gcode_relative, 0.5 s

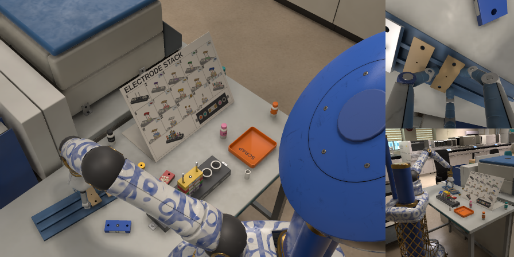R 453 -305 877, 0 0 -100, 85 52 0, 46, tips 0 -32 147, 26 16 147, -26 16 146. Base. Camera 173 466 2111, -5 -64 -77, -100 8 0

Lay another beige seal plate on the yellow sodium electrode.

G91 G1 X-40.4 Y-2.2 Z51.4 A0.0 B0.2 C-9.2 S30.1
M100 (index) 1.6 -1.5 -0.2
M100 (middle) -1.0 -1.0 0.3
